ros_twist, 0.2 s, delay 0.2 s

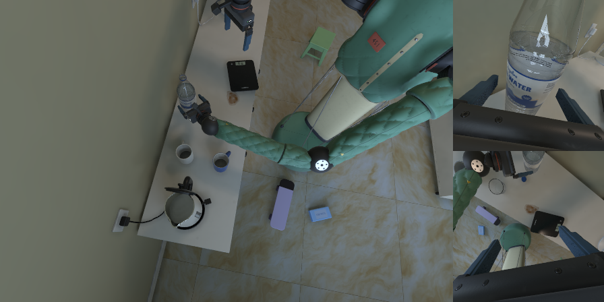R 595 -367 465, 0 0 -100, 0 -100 0, 110. L 816 -412 133, 0 -94 -34, -100 0 0, 110. Camera 1035 151 1099, -22 -24 -95, -82 57 5

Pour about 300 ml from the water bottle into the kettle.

right_twist: {linear: {x: -0.001, y: -0.002, z: 0.000}, angular: {x: 0.00, y: 0.00, z: 0.00}}
right_gripper: {position: 0.110}
left_twist: {linear: {x: -0.005, y: -0.037, z: 0.000}, angular: {x: 0.00, y: 0.00, z: 0.00}}
left_gripper: {position: 0.110}
